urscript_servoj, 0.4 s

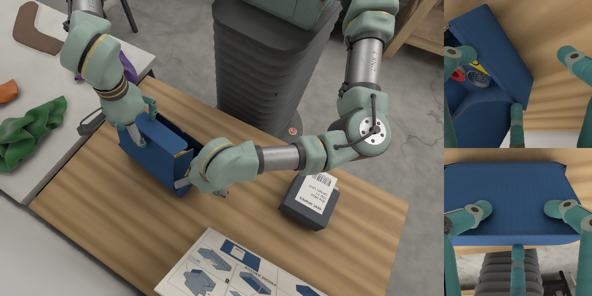R joints 100 11 -96 65 -115 110 -40, 594 -55 202, 1 0 -100, -53 -85 0, 69, tips 0 -42 147, 37 21 147, -37 21 146. L joints 74 29 -73 78 -123 99 104, 577 118 81, 0 -32 -95, 4 95 -32, 99, tips 0 57 147, 51 -30 145, -49 -30 146. Torso joints 325. Base. Camera 711 298 731, -33 -26 -90, -59 80 -1
servoj([1.7511, 0.1997, -1.6797, 1.1355, -2.0087, 1.9188, -0.7061]) # right
rq_move(132) # right
set_thumb([0.000, -0.042, 0.147]) # right
set_index([0.037, 0.021, 0.147]) # right
set_middle([-0.037, 0.021, 0.146]) # right
servoj([1.2967, 0.5143, -1.2795, 1.3680, -2.1422, 1.7276, 1.8069]) # left
rq_move(77) # left
set_thumb([0.000, 0.057, 0.147]) # left
set_index([0.051, -0.030, 0.145]) # left
set_middle([-0.049, -0.030, 0.146]) # left
set_torso([0.325])
set_base([0.000, 0.000, 0.0000])

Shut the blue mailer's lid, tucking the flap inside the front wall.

servoj([1.6427, 0.3293, -1.6393, 1.5795, -2.2392, 1.7806, -0.3075]) # right
rq_move(131) # right
set_index([0.036, 0.021, 0.147]) # right
set_middle([-0.037, 0.021, 0.147]) # right
servoj([1.2901, 0.5011, -1.2975, 1.3572, -2.1584, 1.7266, 1.8132]) # left
rq_move(81) # left
set_index([0.048, -0.027, 0.147]) # left
set_middle([-0.051, -0.026, 0.147]) # left
set_torso([0.324])
